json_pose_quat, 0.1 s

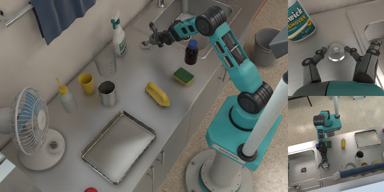R 685 -134 55, 75 -15 -64, -20 -98 0, 42, tips 0 -30 122, 19 83 111, 0 27 123, -19 86 109. Camera -22 871 1251, 35 -46 -82, -83 -56 -3
{"arm": {"position": [0.685, -0.134, 0.055], "rotation": [0.043, 0.901, -0.090, 0.422], "gripper": 0.042, "thumb": [0.000, -0.030, 0.122], "index": [0.019, 0.083, 0.111], "middle": [0.000, 0.027, 0.123], "ring": [-0.019, 0.086, 0.109]}}

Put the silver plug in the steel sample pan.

{"arm": {"position": [0.686, -0.134, 0.053], "rotation": [0.043, 0.899, -0.090, 0.426], "gripper": 0.043, "thumb": [0.000, -0.029, 0.122], "index": [0.019, 0.085, 0.110], "middle": [0.000, 0.028, 0.123], "ring": [-0.019, 0.086, 0.108]}}
